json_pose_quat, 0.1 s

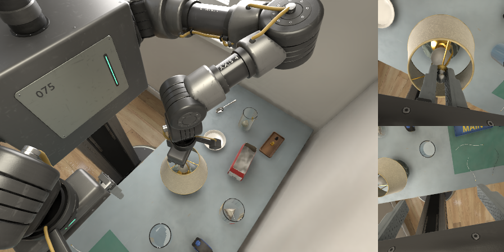R 349 -167 439, 0 0 -100, 0 -100 0, 110. L 348 90 235, 0 0 -100, 26 -96 0, 14. Base. Camera 506 -93 840, -31 40 -86, 78 63 1
{"right": {"position": [0.349, -0.167, 0.439], "rotation": [0.001, -1.000, 0.000, -0.001], "gripper": 0.110}, "left": {"position": [0.348, 0.090, 0.235], "rotation": [0.001, -0.991, -0.133, 0.000], "gripper": 0.014}, "base": [0.000, 0.000, 0.000]}

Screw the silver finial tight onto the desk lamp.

{"right": {"position": [0.349, -0.168, 0.439]}, "left": {"position": [0.348, 0.089, 0.235], "rotation": [0.001, -0.995, 0.097, 0.000], "gripper": 0.008}}
